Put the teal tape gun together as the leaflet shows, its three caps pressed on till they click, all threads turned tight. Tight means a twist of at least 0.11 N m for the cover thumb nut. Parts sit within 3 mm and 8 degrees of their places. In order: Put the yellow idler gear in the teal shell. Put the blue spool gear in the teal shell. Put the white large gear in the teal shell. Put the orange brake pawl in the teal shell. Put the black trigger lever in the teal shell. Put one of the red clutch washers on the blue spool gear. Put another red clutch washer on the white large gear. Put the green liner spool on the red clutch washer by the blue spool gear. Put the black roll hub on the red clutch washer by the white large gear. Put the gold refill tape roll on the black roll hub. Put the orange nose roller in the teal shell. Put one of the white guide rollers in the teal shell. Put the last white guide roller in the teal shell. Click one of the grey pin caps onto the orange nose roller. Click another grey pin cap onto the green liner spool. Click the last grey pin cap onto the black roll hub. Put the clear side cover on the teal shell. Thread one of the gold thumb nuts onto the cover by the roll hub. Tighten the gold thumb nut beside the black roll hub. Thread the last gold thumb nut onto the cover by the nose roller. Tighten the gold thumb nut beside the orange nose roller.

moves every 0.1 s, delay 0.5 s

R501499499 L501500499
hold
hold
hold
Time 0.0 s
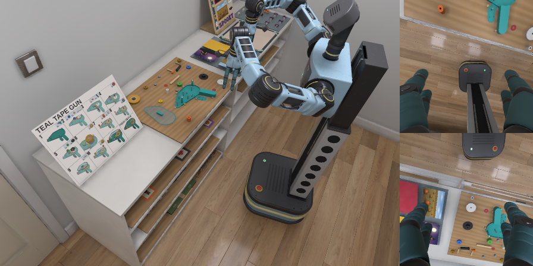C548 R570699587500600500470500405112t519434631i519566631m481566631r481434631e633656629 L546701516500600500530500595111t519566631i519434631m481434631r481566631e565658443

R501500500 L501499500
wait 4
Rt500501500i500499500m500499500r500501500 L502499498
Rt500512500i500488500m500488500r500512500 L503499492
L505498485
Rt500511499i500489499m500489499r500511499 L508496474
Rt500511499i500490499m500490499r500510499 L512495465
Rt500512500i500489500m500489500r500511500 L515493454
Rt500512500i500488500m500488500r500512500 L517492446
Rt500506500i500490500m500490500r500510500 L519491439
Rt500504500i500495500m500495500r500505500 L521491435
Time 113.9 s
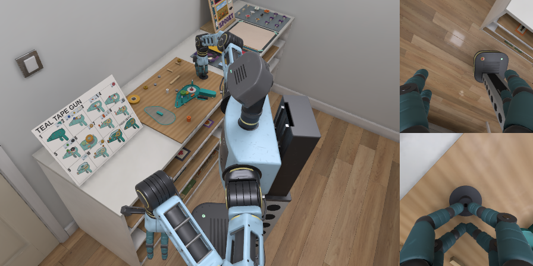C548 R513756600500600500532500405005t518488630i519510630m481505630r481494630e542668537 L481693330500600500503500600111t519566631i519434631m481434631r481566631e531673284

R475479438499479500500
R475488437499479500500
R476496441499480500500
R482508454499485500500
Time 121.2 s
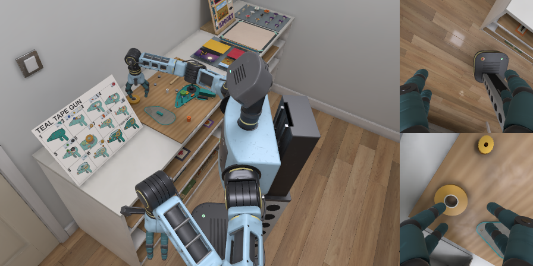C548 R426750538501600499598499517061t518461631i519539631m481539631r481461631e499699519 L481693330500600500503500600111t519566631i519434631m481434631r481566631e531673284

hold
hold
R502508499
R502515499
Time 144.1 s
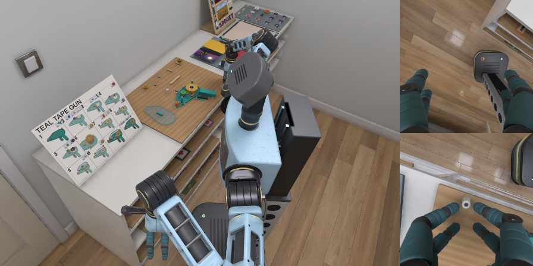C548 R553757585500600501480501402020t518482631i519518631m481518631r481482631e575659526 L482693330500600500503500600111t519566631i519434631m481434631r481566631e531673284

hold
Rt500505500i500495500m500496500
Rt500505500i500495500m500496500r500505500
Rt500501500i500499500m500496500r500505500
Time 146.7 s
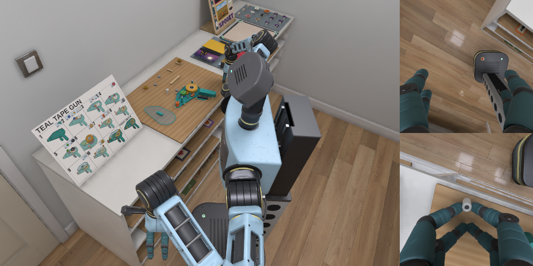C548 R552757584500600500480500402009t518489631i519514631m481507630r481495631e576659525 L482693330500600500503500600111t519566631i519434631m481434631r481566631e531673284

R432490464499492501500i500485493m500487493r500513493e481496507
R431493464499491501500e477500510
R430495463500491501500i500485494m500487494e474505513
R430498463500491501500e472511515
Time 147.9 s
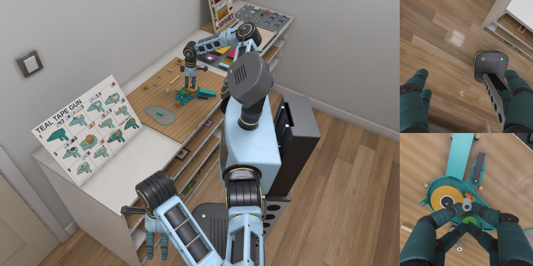C548 R492747554501600500505500400007t518489631i519513631m481507630r481495630e555658533 L481693330500600500503500600111t519566631i519434631m481434631r481566631e531673284

hold
hold
Rr500506497
hold
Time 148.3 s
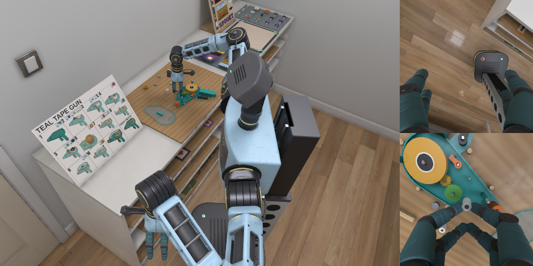C548 R479750548501600500510500401008t518489631i519513631m481507630r481495631e548666536 L481693330500600500503500600111t519566631i519434631m481434631r481566631e531673284

hold
R500500500
R499501500
R499503500
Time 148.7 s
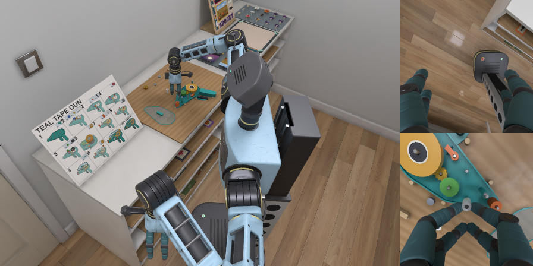C548 R478751547500600500511500401009t518488631i519513631m481507631r481495631e548667536 L481693330500600500503500600111t519566631i519434631m481434631r481566631e531673284

R500504500
R501506500
R501506499
R501507499
R501507499
R501507500
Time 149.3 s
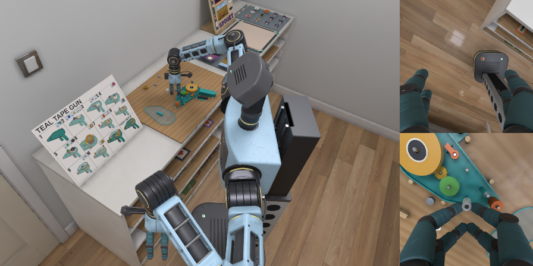C548 R477752547500600500510500401009t518488631i519513631m481507631r481495631e547668536 L481693330500600500503500600111t519566631i519434631m481434631r481566631e531673284

R501507500
R501507500
R501507500
R501506500
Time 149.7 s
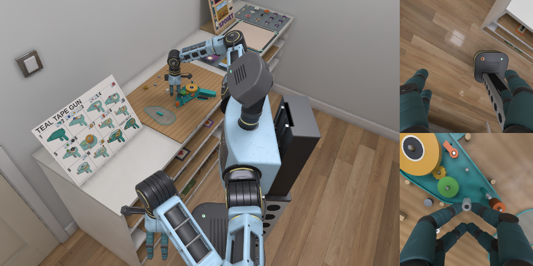C548 R477754547500600500510500401009t518488631i519513631m481507631r481495631e547669537 L481693330500600500503500600111t519566631i519434631m481434631r481566631e531673284

R501506500
hold
hold
hold
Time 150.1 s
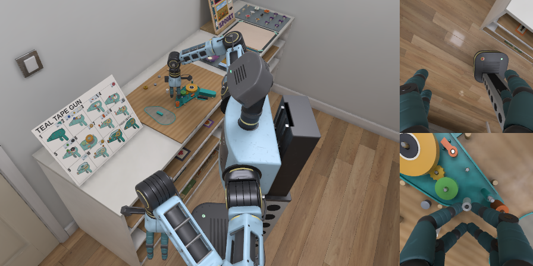C548 R478757547500600500511500401009t518489631i519513631m481507631r481495631e546670537 L481693330500600500503500600111t519566631i519434631m481434631r481566631e531673284

Rt500503498i500495498m500496498r500504498
Rt500501499i500498499m500499499r500501499
Rt500499500i500501500m500501500r500499500
Rt500497500i500503500m500503500r500497500
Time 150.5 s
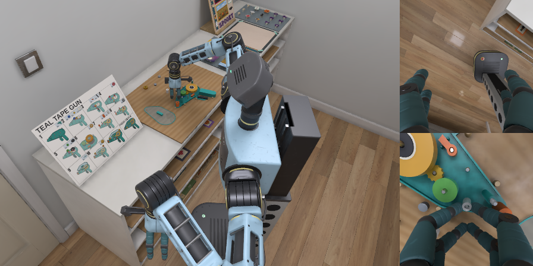C548 R478758547500600500510500401009t518489631i519513631m481507631r481495631e546670537 L481693330500600500503500600111t519566631i519434631m481434631r481566631e531673284

Rt500495500i500505500m500505500r500495500
Rt500494500i500506500m500508500r500490500
Rt500497500i500502500
Ri500499500
R501495499r500497500
R501487499
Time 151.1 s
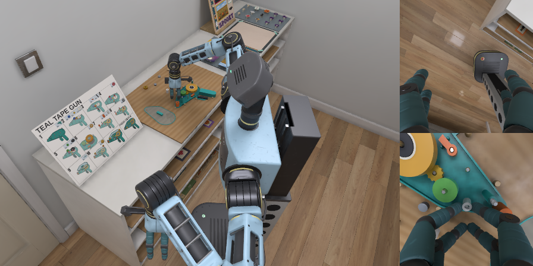C548 R478758547500600500511500401013t518486631i519516631m481509631r481493631e546670537 L481693330500600500503500600111t519566631i519434631m481434631r481566631e531673284

R498480501501495501500
R494477504501485501500
R488479508500473500500t500499500i500501500m500502500r500498500
R482484512500461499500
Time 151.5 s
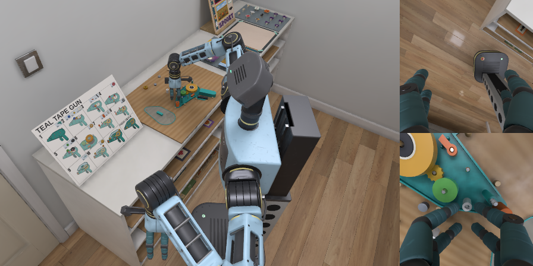C548 R478758547500600500511500401020t518482631i519518631m481516631r481484631e546670537 L481693330500600500503500600111t519566631i519434631m481434631r481566631e531673284

R478490515500454500500r500499500
R476495516500451500500
R478498515500455500500
R482501513501460500500
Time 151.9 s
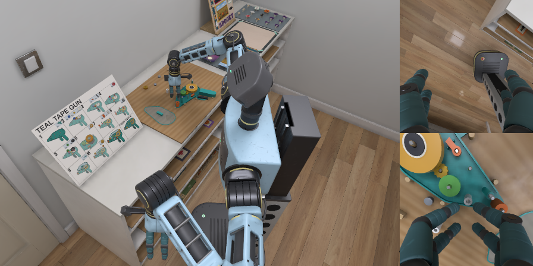C548 R476752548499600501520501402019t518482631i519518631m481517631r481483631e547669537 L481693330500600500503500600111t519566631i519434631m481434631r481566631e531673284

R486503510501469501500
R490505506501478501500
R494504504501487500500
R498502501501493500500
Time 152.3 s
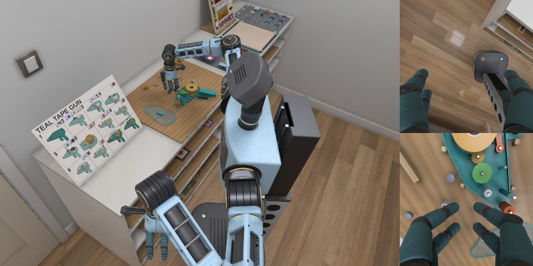C548 R469749553500600500566500425021t518481631i519518631m481519631r481482631e541679538 L481693330500600500503500600111t519566631i519434631m481434631r481566631e531673284

R500501500
hold
hold
hold
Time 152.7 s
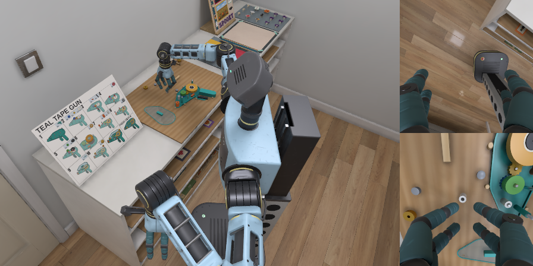C548 R464750556500600500588500452021t518481631i519519631m481519631r481482631e538686538 L481693330500600500503500600111t519566631i519434631m481434631r481566631e531673284

R501507500
R501514500
R502519500
R501518500
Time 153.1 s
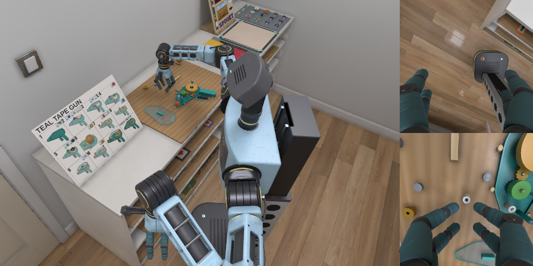C548 R463751557500600501590500456021t518481631i519519631m481519631r481482631e537687538 L481693330500600500503500600111t519566631i519434631m481434631r481566631e531673284

R501514500
R501510500
hold
hold
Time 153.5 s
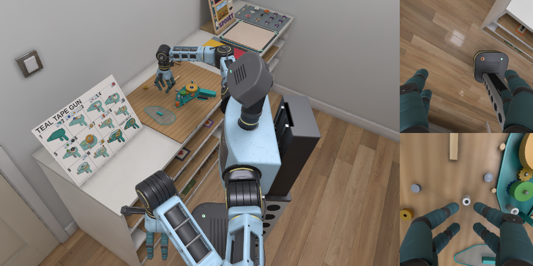C548 R463755557500600500590500456021t518481631i519519631m481519631r481482631e537688538 L481693330500600500503500600111t519566631i519434631m481434631r481566631e531673284

hold
R501499499t500505500i500495500m500496500r500505500
hold
Rt500505500i500495500m500496500r500505500
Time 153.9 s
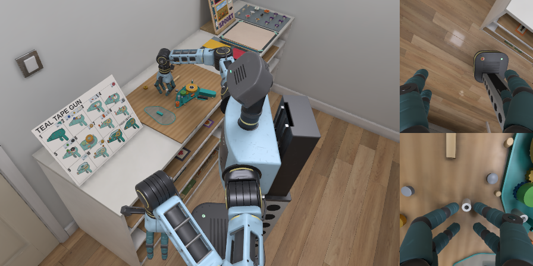C548 R463759557500600500590500456021t518481631i519519631m481519631r481482631e536689538 L481693330500600500503500600111t519566631i519434631m481434631r481566631e531673284

Rt500505500i500494500m500496500r500505500
Rt500505500i500494500m500496500r500505500
Rt500500499i500500499m500496500r500505500
Rt500499499i500500499m500496500r500505500
R501500500499500500500m500496500r500505500
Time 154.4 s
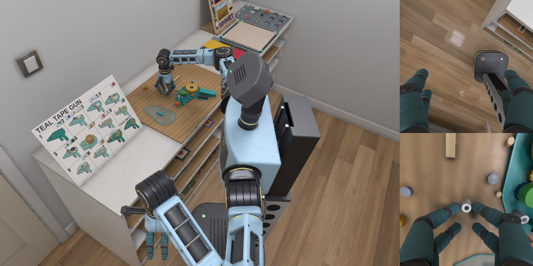C548 R463759557500600501590500456013t518486631i519515631m481516631r481485631e536689538 L481693330500600500503500600111t519566631i519434631m481434631r481566631e531673284

Rm500496500r500504500
Rm500496500
R501499499m500495500
Rt500503499i500494498m500496498r500505498
